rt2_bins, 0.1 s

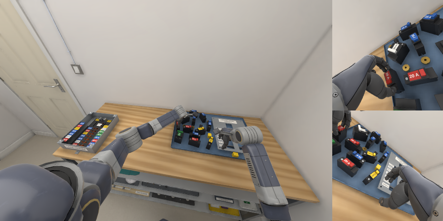R 579 -151 133, 0 0 -100, 100 9 0, 53, tips 15 13 124, 23 81 126, 6 80 126, -10 40 66, -21 39 60. L 706 138 68, 1 0 -100, -94 -33 -1, 53, tips 15 -13 124, 24 -80 125, 6 -80 125, -10 -40 66, -21 -39 60. Base. Head 19 39. Camera 114 28 679, 73 26 -63, 33 -94 0

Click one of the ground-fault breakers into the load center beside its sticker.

0 135 134 127 128 128 119 115 128 128 128 128 128 128 128 128 128 128 128 128 128 128 128 128 128 128 128 128 128 160 128 128 128 128 128 128 128 128 128 128 128 128 128 128 128 128 128 128 128 128
